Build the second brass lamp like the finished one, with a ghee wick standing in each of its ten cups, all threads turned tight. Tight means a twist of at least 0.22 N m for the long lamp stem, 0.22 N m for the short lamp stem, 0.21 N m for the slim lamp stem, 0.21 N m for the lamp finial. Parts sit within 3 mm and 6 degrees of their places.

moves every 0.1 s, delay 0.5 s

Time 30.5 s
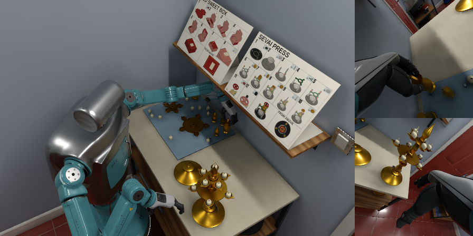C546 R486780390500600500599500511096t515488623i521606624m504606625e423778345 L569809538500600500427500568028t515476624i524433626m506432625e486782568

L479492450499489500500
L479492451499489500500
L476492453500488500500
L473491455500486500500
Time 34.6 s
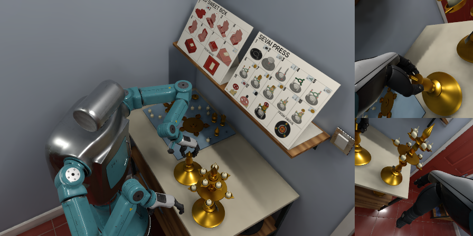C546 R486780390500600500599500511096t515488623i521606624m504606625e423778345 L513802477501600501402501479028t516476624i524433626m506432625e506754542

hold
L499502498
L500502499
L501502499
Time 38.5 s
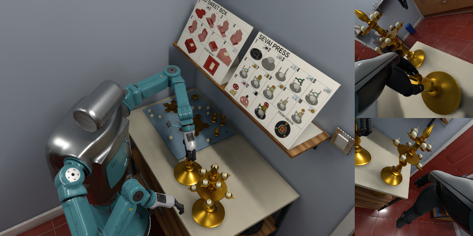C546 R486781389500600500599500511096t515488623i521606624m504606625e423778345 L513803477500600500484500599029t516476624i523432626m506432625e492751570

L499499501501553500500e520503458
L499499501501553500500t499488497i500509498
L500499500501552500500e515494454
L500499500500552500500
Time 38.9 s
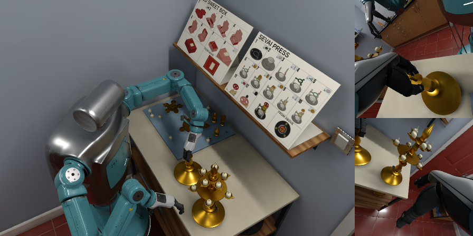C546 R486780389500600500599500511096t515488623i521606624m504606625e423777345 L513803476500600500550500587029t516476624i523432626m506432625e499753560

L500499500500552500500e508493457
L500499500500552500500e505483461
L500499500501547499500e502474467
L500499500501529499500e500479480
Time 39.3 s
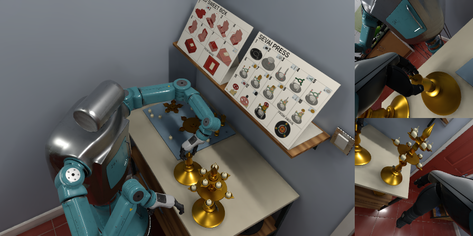C546 R486781389500600500599500511096t515488623i521606624m504606625e423778345 L513803477500600500596500527029t515476624i524433626m506432625e506754542

hold
hold
hold
Lt501487497m500506498
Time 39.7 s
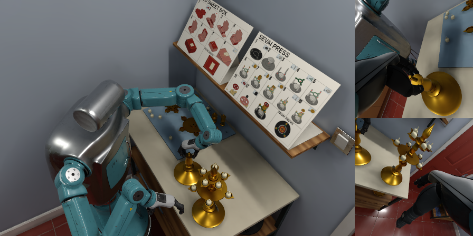C546 R486781390500600500599500511096t515488623i521606624m504606625e423778345 L513803477500600500589500455029t515477624i524433626m507432625e508748526

L500501500500497500500t500494499i499504499m500503499
L500501500500491500500t500501500i500499500m500499500e499494504
L500501500500474500500e498491514
L500501500500456500500t500501500i500498500m500498500
L500501501499446500500t501502500i500498500m500498500
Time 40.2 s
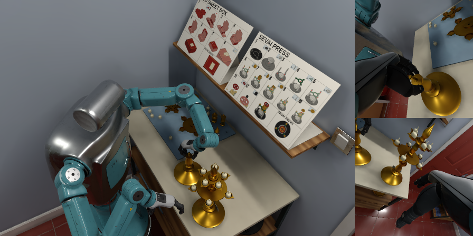C546 R486781390500600500599500511096t515488623i521606624m504606625e423778345 L513803477500600500585500447029t515477624i524433626m507432625e508745524

L500500501499445500500t501503500i500498500m500497500
L500499500500445500500t500502500i500498500m500498500e488499548
L500499500500444500500t500499500i500497500
L500500500499444500500t500499500i500498500e481496548
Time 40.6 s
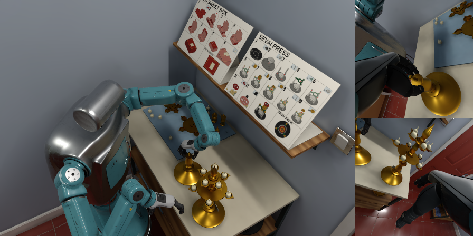C546 R486781389500600500599500511096t515488623i521606624m504606625e423778345 L513803476500600501596500471033t515478624i524431626m507431625e508744530

L500500501499445500500
L499500500499448500500e479490536
L499500500499452500500
L499499500499457500500
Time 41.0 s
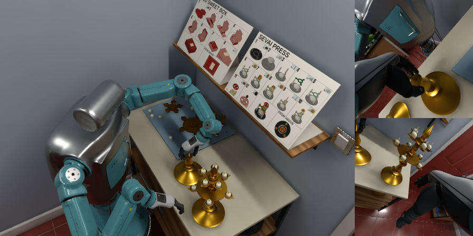C546 R486780390500600500599500511096t515488623i521606624m504606625e423778345 L513803477501600501587499550038t515481624i524429626m507428625e503744549

L500500500499461500500e488482510
L499500500500464500500e493489507
L498499500500464500500e498505506
Re500500500 L500500500500462500500e502516503
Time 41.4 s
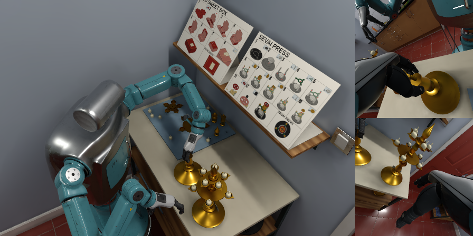C546 R486780390500600500599500511096t515488623i521606624m504606625e423777345 L513804477500600501526499597037t515480624i524427626m507428625e495740565

L501500499499460500500e507521495
L501499499499455499500e513517487
L501499500500449499500
L501499499499461499500
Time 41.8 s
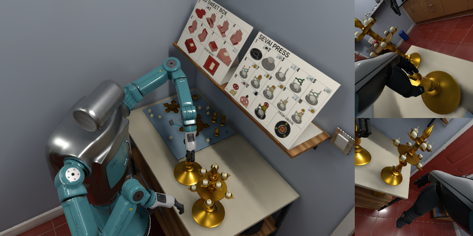C546 R486781389500600500599500511096t515488623i521606624m504606625e423778345 L512804477500600501470499595038t515480624i524427626m507427625e492737568

L501500499500482499500t500499500
hold
hold
hold
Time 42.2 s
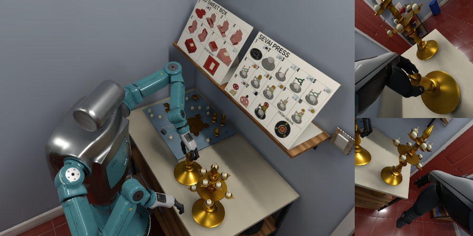C546 R486780390500600500599500511096t515488623i521606624m504606625e423778345 L512804477500600500420499560038t515480624i524427626m507427626e497743562

L500500500500502500500t500496500i500506500m500504500
L500500500500503500500t500495500i500507500m500506500
L499500500500505500500i500507500
L500500500500511501500t500499499i499503499m500501499
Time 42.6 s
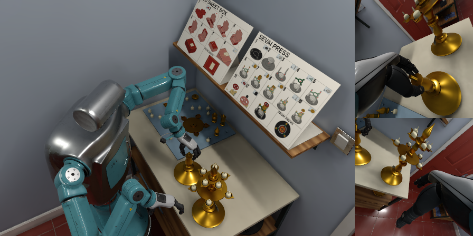C546 R486780390500600500599500511096t515488623i521606624m504606625e423778345 L513803477500600500407500537037t515479624i524427626m507427625e499743558

L499500500500527501500t500494499i499505499m500502499
L499501501500541501500t500489498i499507498m500505498
L499500501500545500500t501486497i499508498m500506498e484496523
L499500500500542500500m500507498
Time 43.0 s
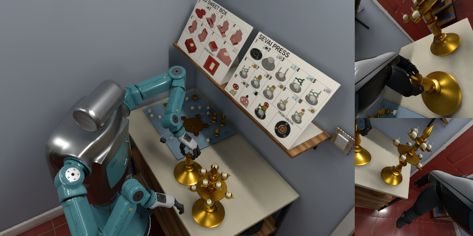C546 R486780390500600500599500511096t515488623i521606624m504606625e423778345 L513803477501600500408500540031t516477625i525431626m507431626e499744559

L500500500500540500500t500489497i498509498
L500500501499540501500
L500500500499540500500t501488497
L500500500500543500500e511515487
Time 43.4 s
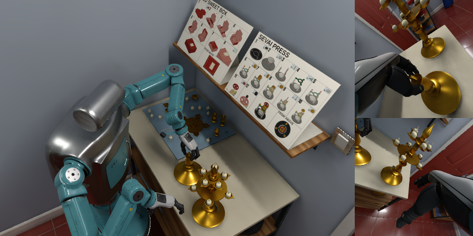C546 R486780390500600500599500511096t515488623i521606624m504606625e423778345 L513804477500600501434499575030t516475624i524431626m507431625e493744568

L500500500500548500500
L500500500500552500500
L499500500500554500500
L499500500500554500500
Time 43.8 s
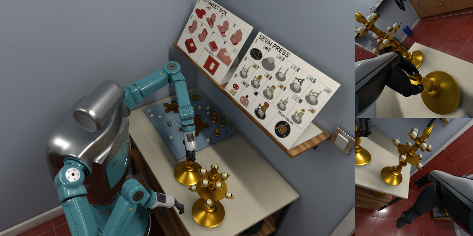C546 R486781389500600500599500511096t515488623i521606624m504606625e423778345 L513804477500600500487500599029t515475624i524431626m507431625e493744568

L499500500500553500500e518502455
L499500500500553500500
L500500500500554499500e512493454
L500500500501554499500
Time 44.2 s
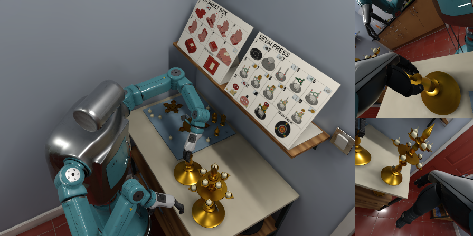C546 R486780390500600500599500511096t515488623i521606624m504606625e423778345 L513804477500600500555500583029t516475624i524432626m507431625e501751557

L500500500501554499500e505490459
L500500500501553499500e501477463
L500500500500553499500e498469469
L500500500500554499500t499487497i499506498m500504498e496470474
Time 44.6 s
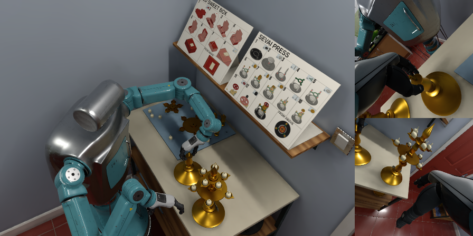C546 R486781390500600500599500511096t515488623i521606624m504606625e423778345 L513804477499600499598501520029t516477624i524433626m507432625e507751538

L500500501500554499500
L500499501501542499500e497487491
L500499500501521499500
hold
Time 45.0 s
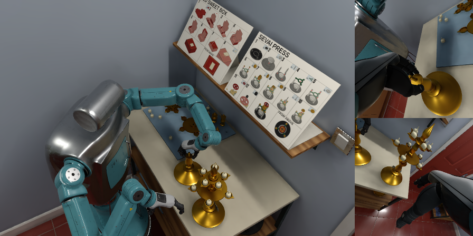C546 R486780390500600500599500511096t515488623i521606624m504606625e423778345 L513804476499600499584500445029t516477624i524432626m507432625e508743522

hold
L500500501500498499500t498490498i500506499m500504499
L500500501500491499500t499497500i500502500m500501500
L500500501500473499500t500501500i500499500m500499500
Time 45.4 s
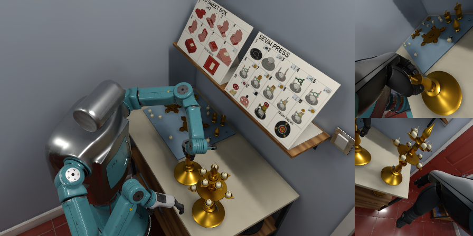C546 R486781390500600500599500511096t515488623i521606624m504606625e423778345 L513804477499600500533501405030t517476624i524432625m507432625e507737517

L500500501500455499500t501501500i499498500m500499500e502506510
L501500501500445499500t501501500i499498500m500498500
L501500501500443499500t501501500i500498500m500498500e501504526
L501500501500443499500
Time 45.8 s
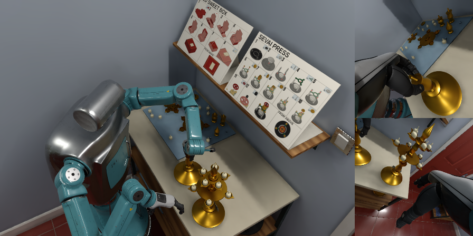C546 R486780390500600500599500511096t515488623i521606624m504606625e423778345 L513804476499600501533501406030t516476624i524432626m507432625e507738517

L501500501500443500500e497500538
L500501501500444500500i500498500m500499500
L500500501500444500500t500499500i500499500e490497547
L500500500499443499500t499500500m500499500
